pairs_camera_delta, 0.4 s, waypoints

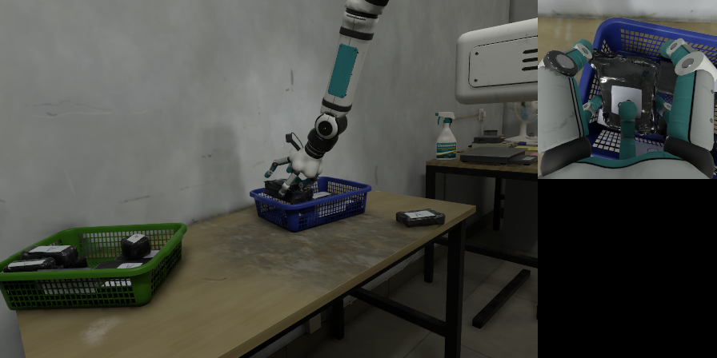R 70 24 1079, -38 68 63, 88 47 4, 84, tips 0 -81 146, 76 -25 146, 29 38 148, 13 -17 93, -46 -17 148. Camera 356, -7 -98 -20

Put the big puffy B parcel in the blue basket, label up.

position x=-7 y=+43 z=+46 rotation rx=+0.9 ry=-0.9 rz=+0.6 grip=-15 thumb thumb_x=+0 thumb_y=+1 thumb_z=+0 index index_x=+1 index_y=+0 index_z=+0 middle middle_x=-6 middle_y=-6 middle_z=-1 ring ring_x=+0 ring_y=+0 ring_z=+1 little little_x=+9 little_y=+5 little_z=-2
